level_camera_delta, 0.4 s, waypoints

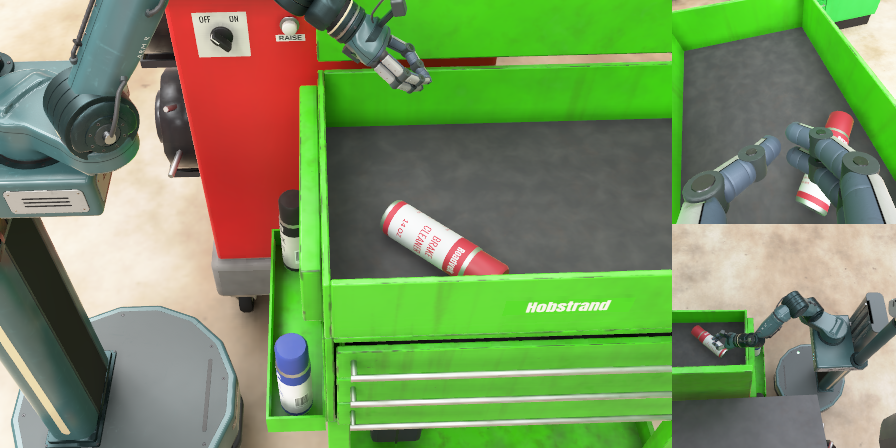R 122 721 888, 80 57 -19, -23 -1 -97, 3, tips 0 -9 122, 10 8 123, -10 8 123. Camera 1856, -1 77 64, 100 1 0

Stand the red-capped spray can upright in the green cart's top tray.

R507516488500502500533t500481500i500519500m500520500
